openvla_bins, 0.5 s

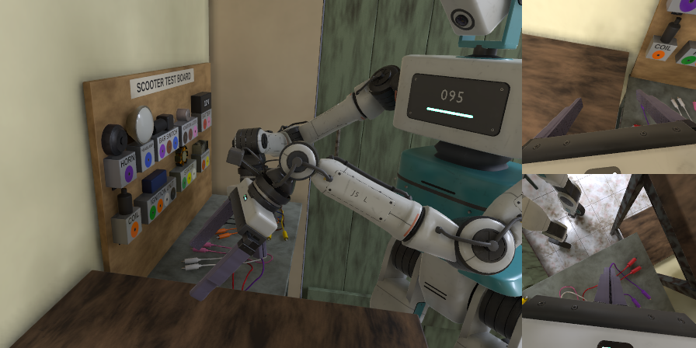R -3 183 909, 8 99 13, -71 14 -69, 1. L -110 161 688, -67 71 21, -17 -42 89, 128. Base. Camera 1320, 3 -94 -33

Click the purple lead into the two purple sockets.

112 44 95 129 128 156 0 128 128 128 128 128 128 255 128 128 128
